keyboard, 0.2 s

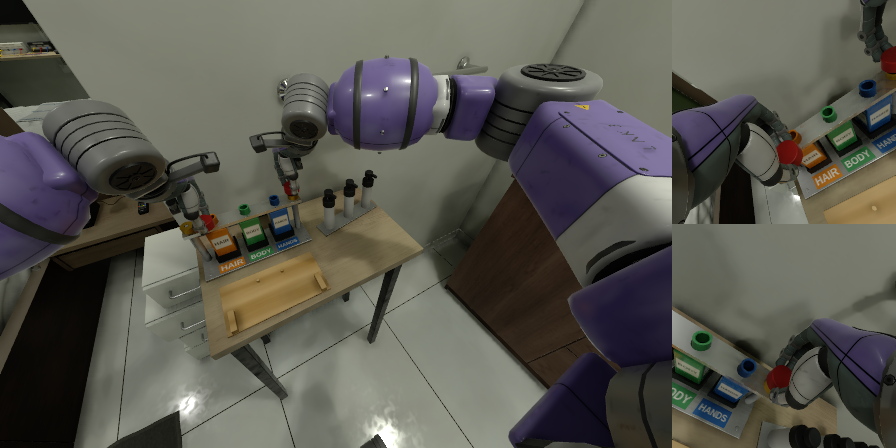R -108 308 441, 0 100 0, -48 0 88, 29, tips 15 25 124, 24 68 125, 7 69 125, -10 42 56. L -262 302 313, 1 100 0, 46 0 -89, 30, tips 15 -24 124, 24 -69 125, 6 -69 125, -10 -40 58. Base. Head -29 45. Camera 455, 0 70 71, 100 0 0

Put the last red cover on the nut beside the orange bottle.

R> x15 L> a29 r2 w9 q1 x15 thumb 0 -4 -1 middle 0 1 0 ring 0 -1 -1
